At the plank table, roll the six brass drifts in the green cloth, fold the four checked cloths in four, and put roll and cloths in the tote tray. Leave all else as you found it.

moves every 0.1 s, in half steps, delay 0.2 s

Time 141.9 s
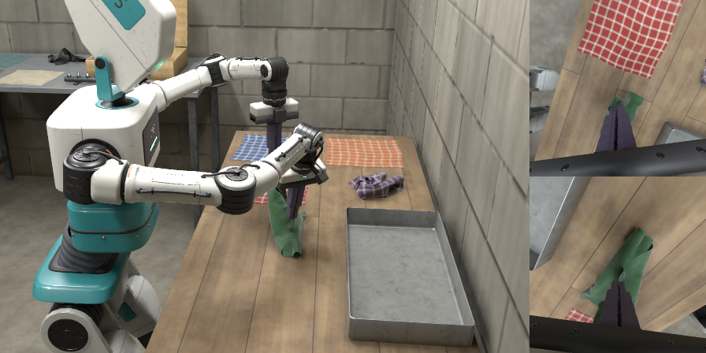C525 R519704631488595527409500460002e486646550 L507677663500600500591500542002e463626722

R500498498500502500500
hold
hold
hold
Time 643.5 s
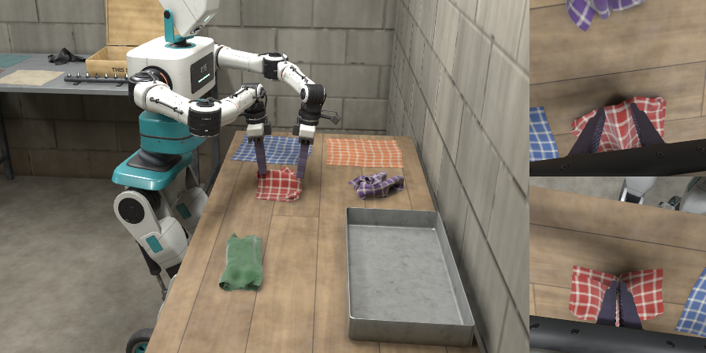C525 R499710718512599499508500600006e461641649 L529710716488599501492500400050e509639785

L497518508
L500518504
L500518500
L500516500
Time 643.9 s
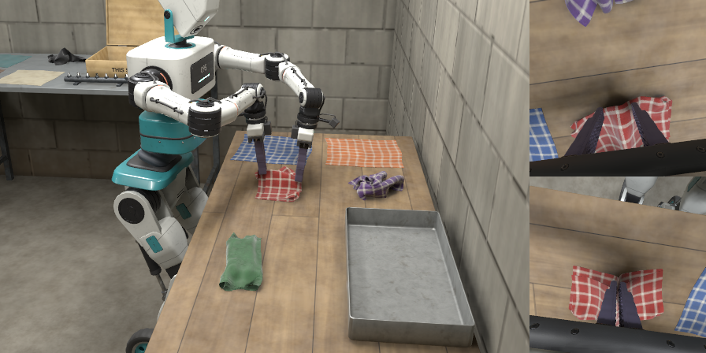C525 R499710718512599499508500600006e461641649 L528713717488599501491500400056e510640787

L498514500500502500500
hold
L500502498
hold
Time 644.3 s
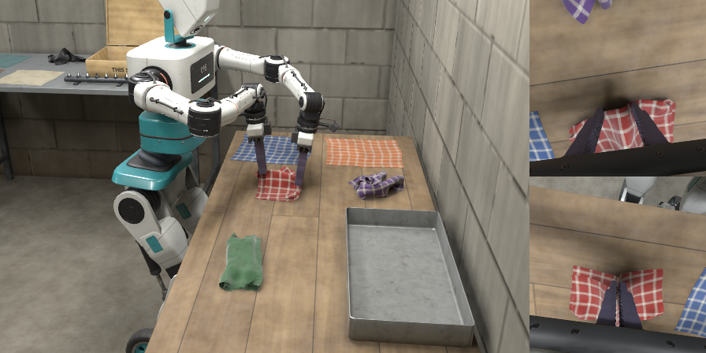C525 R499710718512599499508500600006e461641649 L528717718488599501491500400056e510642787

hold
L500500500500500500497
hold
hold
L500498500500500500497
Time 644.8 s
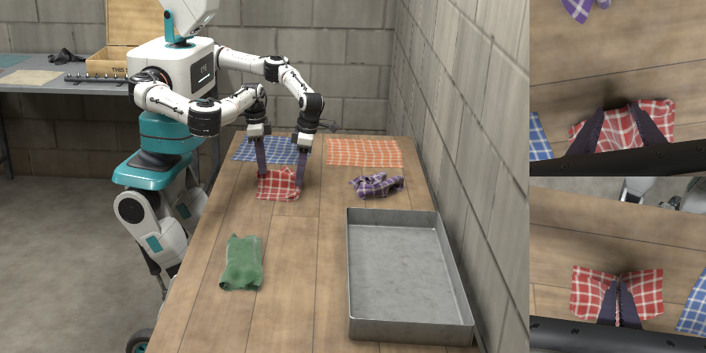C525 R499710718512599499508500600006e461641649 L528717717488599501491500400055e510642787

hold
L500500500500500500497
hold
L500500500500500500497
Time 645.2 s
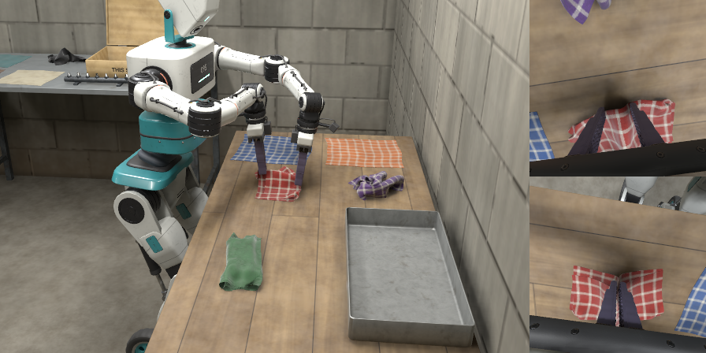C525 R499710718512599499508500600006e461641649 L528717717488599501491500400047e510642787

L500500500
L500500500500500500497
hold
L500500500500500500497
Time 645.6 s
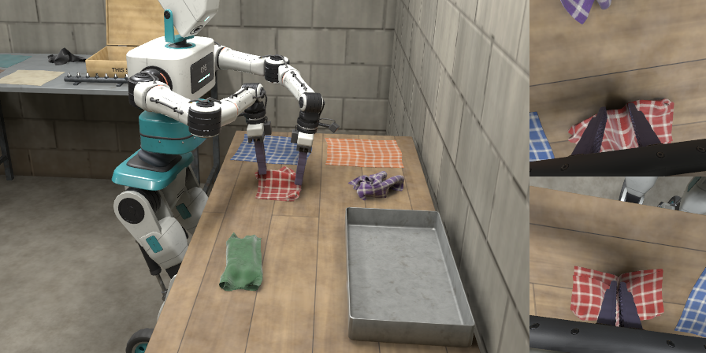C525 R499710718512599499508500600006e461641649 L528717717488599501491500400041e510642787

hold
L500500500500500500497
hold
L500500500500500500497
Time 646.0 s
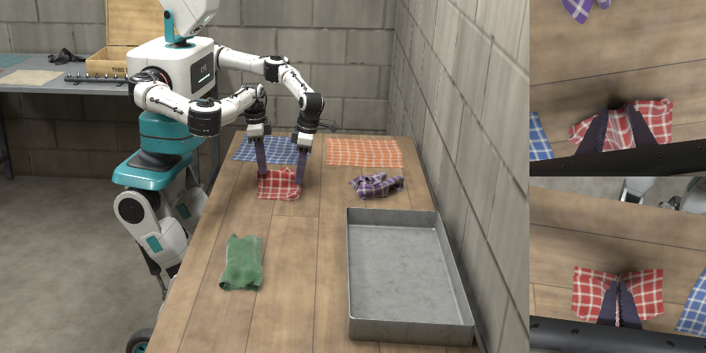C525 R499710718512599499508500600006e461641649 L528717717488599501491500400035e510642787

hold
L500500500500500500497
hold
L500500500500500500497
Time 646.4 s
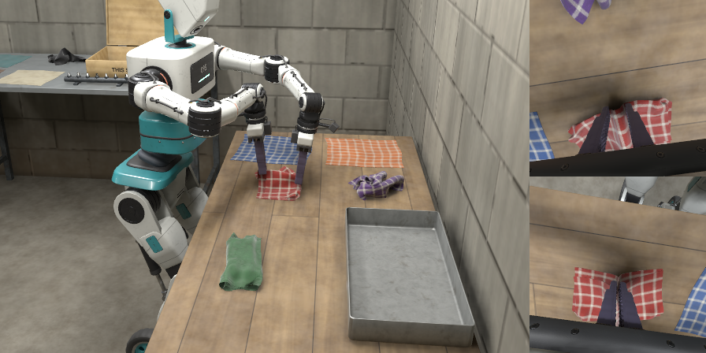C525 R499710718512599499508500600006e461641649 L528717717488599501491500400029e510642787

hold
L500500500500500500497
hold
L500500500500500500497
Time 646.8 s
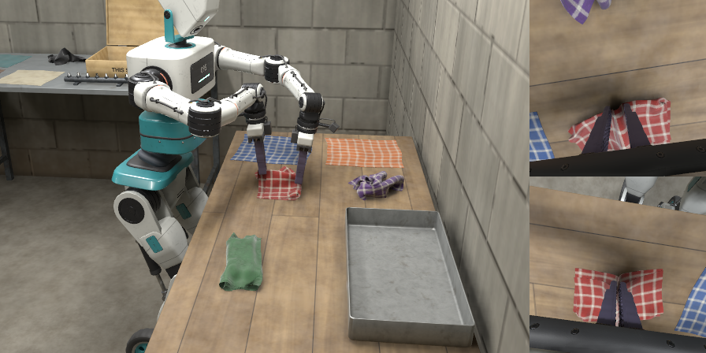C525 R499710718512599499508500600006e461641649 L528717717488599501491500400023e510642787

hold
L500500500500500500497
hold
L500500500500500500497
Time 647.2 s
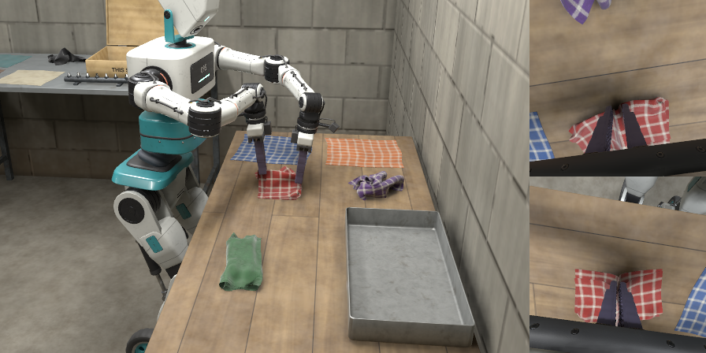C525 R499710718512599499508500600006e461641649 L528717717488599501491500400017e510642787

hold
L500500500500500500497
hold
hold
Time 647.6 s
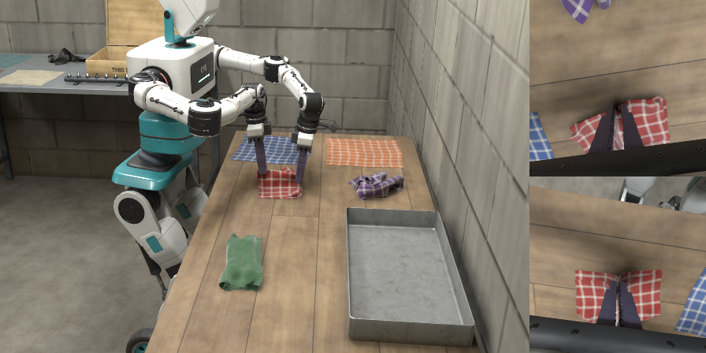C525 R499710718512599499508500600006e461641649 L528717717488599501491500400012e510642787

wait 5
L500498500
hold
hold
hold
L500498500500500500494
L500496500500500500494
L500498500500500500494
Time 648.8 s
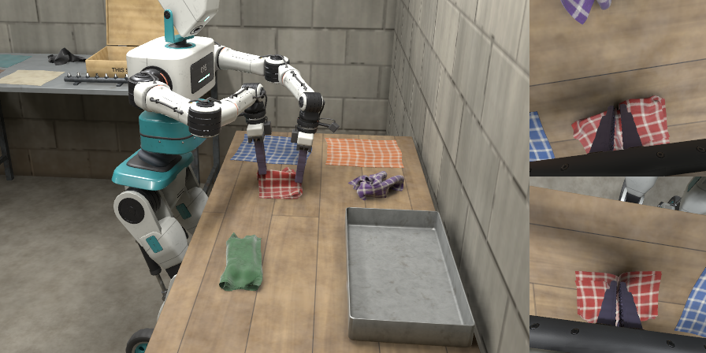C525 R499710718512599499508500600006e461641649 L528716717488599501491500400012e510642787

hold
hold
hold
hold
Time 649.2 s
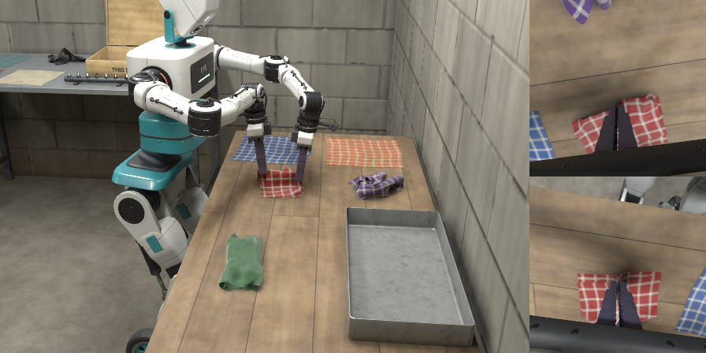C525 R499710718512599499508500600006e461641649 L528716717488599501491500400004e510642787

hold
R500486500500498500500 L500484500500498500500
R498470502 L500468498500496500500
R498456502500496500500 L502452498500496500500
R498448502 L500444498500494500500
R500442500500496500500 L500438500500494500500
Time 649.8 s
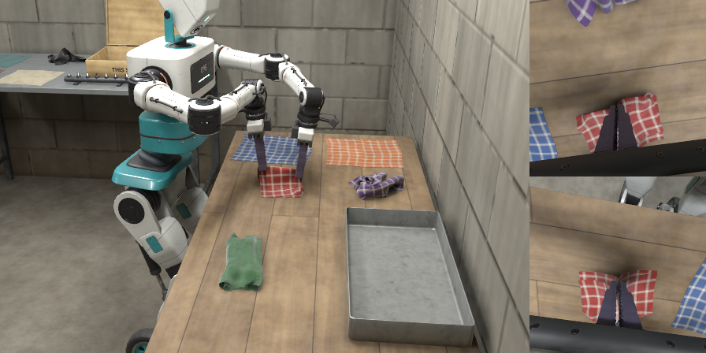C525 R499705718512599499507500600006e461639649 L528711717488599501492500400004e510640787

R500442496500492500500 L500438502500494500500e500462502
R499446488500490502500 L494442503500490500500
R498452482498488502500 L488452501500486502500
R498468480498480502500 L486468500500480504500
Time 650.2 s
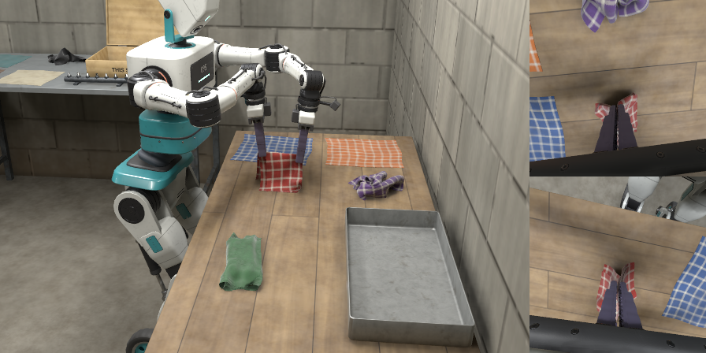C525 R499693718513599500502500600006e460633649 L528698717488599500497500400004e510633788

R498482480498474502500 L488484499500474504500
R495492476498472502500 L490492499498472504500
R495494474498472502500 L490494499498472504500
R495496472498472502500 L486496500498472504500
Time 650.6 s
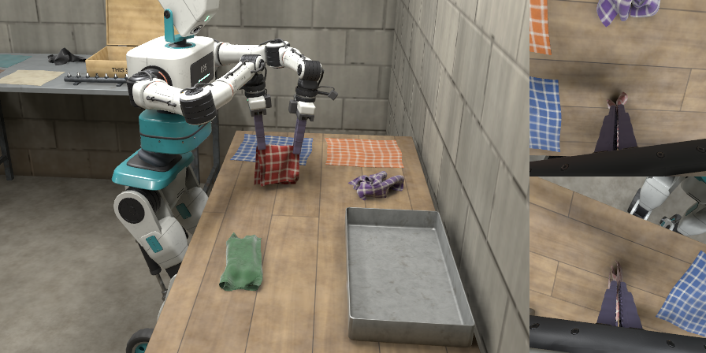C525 R498686713511599501486500599006e457630647 L525692717486599498514500401004e511629790

R495498472498472502500 L484496498498470504500e506492519
R495498472500470502495e476502485 L486496498498470504500
R497498470500470502500e476498487 L486498498498472504500
R497498470498472502500 L481498496498472504500
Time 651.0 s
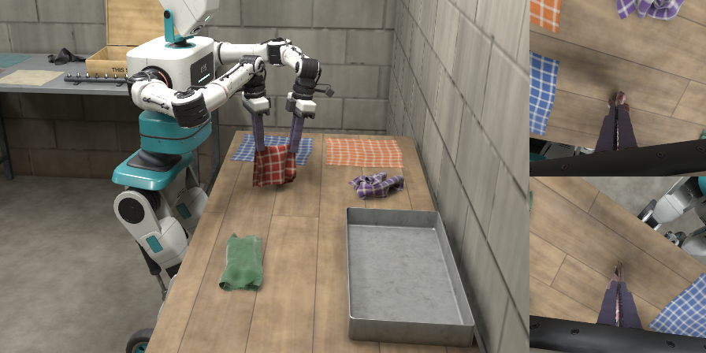C525 R497686708509600502467501594006e452631643 L522691717485599493533499406003e513629794

R495498470498472502500 L484498498498470504500
R495498470498470502500 L483498496498470504500
R497500472498470504500 L483500496498472504500
R499500472498472504500 L483500496498472504500
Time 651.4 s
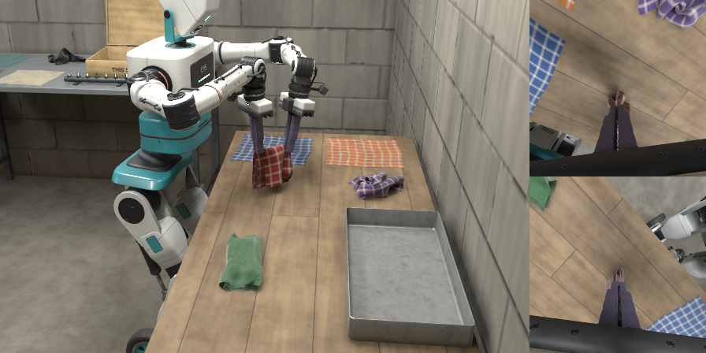C525 R495685700507600504444500583003e447632640 L518690716484598488556499417003e514628797

R499500472498470502500 L481498496498472504500
R499500474496470500500 L479498492498472502500
R499500476496472500500 L477500491498472502500
R499500476498472500500 L477500493498470502500
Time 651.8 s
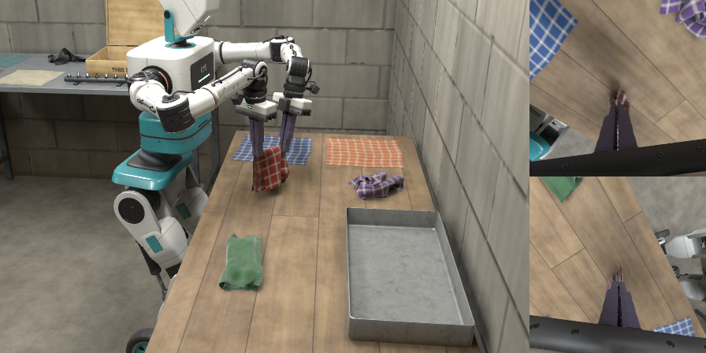C525 R495685694503600504427500568003e443633638 L514690715484597483573500431003e515628801

R501500476498470500500 L477500493496470502500e502486514
R503500477498470500500 L477500489496470502500e501488508
R503500477498470500500 L477500489498472502500e498488502
R503502475496470500500 L477502489498472502500e498490500
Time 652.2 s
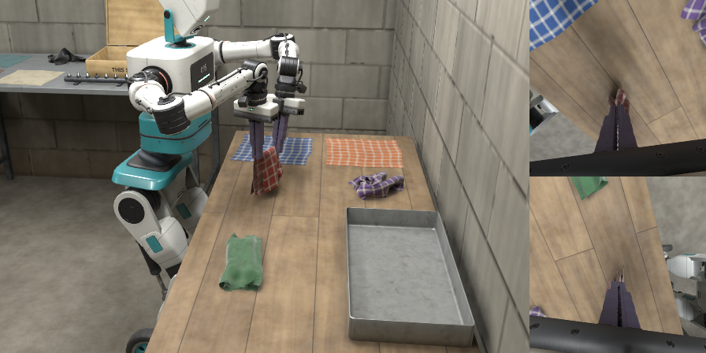C525 R495685689502600503414501550003e441634637 L509690713488597478586500450003e516626803

R501502476496470502500 L475502489498470500500e498490500
R503500477498472502500 L477500489496470500500
R503500477498472500500 L477500489496472502500
R503500477498472500500 L477500489498472502500
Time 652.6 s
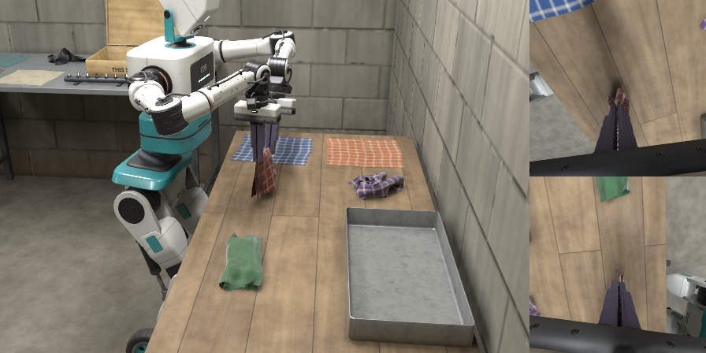C525 R496685684501600501405500532003e439634636 L504690711492596475595500468003e515624803

R501502478498474500500 L479502490498474502500
R500502486498484500500 L487502495498484500500
hold
hold
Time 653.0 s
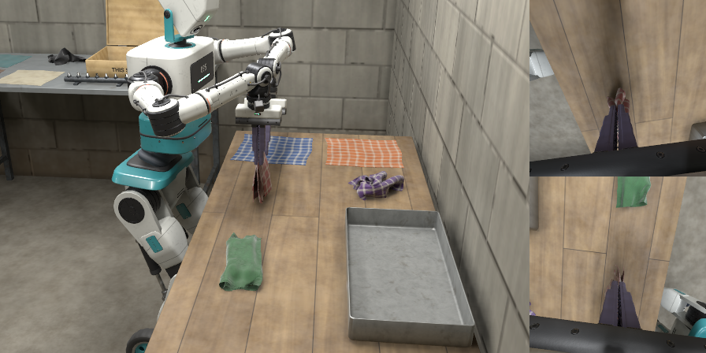C525 R496686679500600501401500510003e438635635 L499691708497596471599500490003e515622802

hold
hold
hold
hold
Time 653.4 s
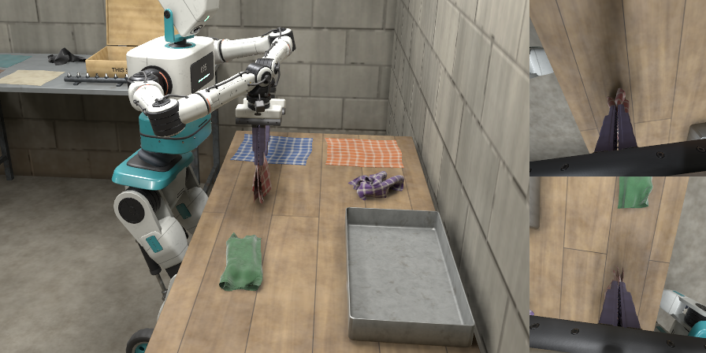C525 R496686679500600500400500509003e437635635 L499691708497596471600500491003e515622802

hold
hold
hold
hold
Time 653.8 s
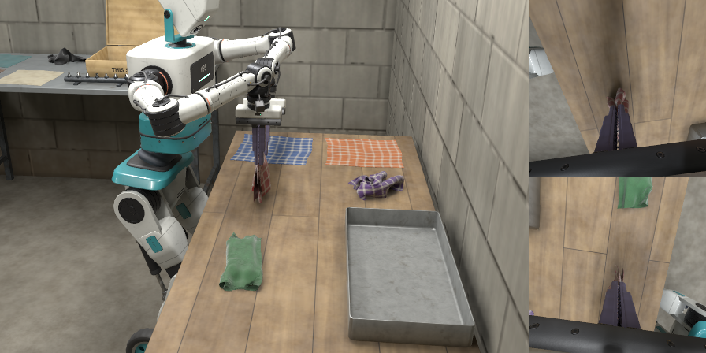C525 R496686679500600500400500509003e437635635 L499691708497596471600500491003e515622802

hold
hold
hold
hold
